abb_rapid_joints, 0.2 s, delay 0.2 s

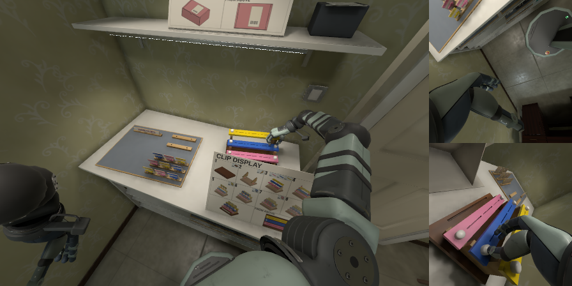R joints 111 63 14 47 -3 -68 -108, 465 -562 138, 0 -1 -100, 56 83 -1, 24, tips 13 21 105, 20 58 105, 6 58 105, -8 34 55. L joints 162 23 40 133 70 -51 -32, 267 246 337, -71 45 -55, -62 -1 79, 81, tips 13 10 103, 18 -89 104, 3 -90 105, -11 -90 102. Torso joints 824. Base. Head -26 47. Camera 127 -38 717, 61 -29 -73, -43 -90 0
T_ROB_R: MoveAbsJ [111.4,62.9,14.4,47.5,-2.9,-67.5,-107.6], vmax, fine, tool0;
T_ROB_R: g_MoveTo 24.5;
T_ROB_R: Set_thumb [12.7,21.0,104.7];
T_ROB_R: Set_index [20.0,57.9,105.0];
T_ROB_R: Set_middle [5.5,58.3,105.0];
T_ROB_R: Set_ring [-8.2,33.6,55.4];
T_ROB_L: MoveAbsJ [161.9,23.1,40.5,133.0,70.1,-50.9,-31.9], vmax, fine, tool0;
T_ROB_L: g_MoveTo 80.6;
T_ROB_L: Set_thumb [12.6,10.3,103.3];
T_ROB_L: Set_index [17.7,-89.0,104.3];
T_ROB_L: Set_middle [3.4,-89.5,105.3];
T_ROB_L: Set_ring [-10.6,-90.1,102.1];
Set_torso [824.2];
Set_base [0.0,0.0,0.0];
Set_head [-25.7,47.1];

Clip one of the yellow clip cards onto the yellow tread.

T_ROB_R: MoveAbsJ [112.9,63.1,13.6,48.0,-2.8,-67.9,-107.7], vmax, fine, tool0;
T_ROB_R: g_MoveTo 25.3;
T_ROB_R: Set_thumb [12.5,20.1,104.8];
T_ROB_R: Set_middle [5.5,58.4,104.9];
T_ROB_R: Set_ring [-8.3,33.7,55.1];
T_ROB_L: MoveAbsJ [161.9,23.3,40.5,133.2,70.1,-50.8,-31.7], vmax, fine, tool0;
Set_base [-0.1,0.0,0.0];
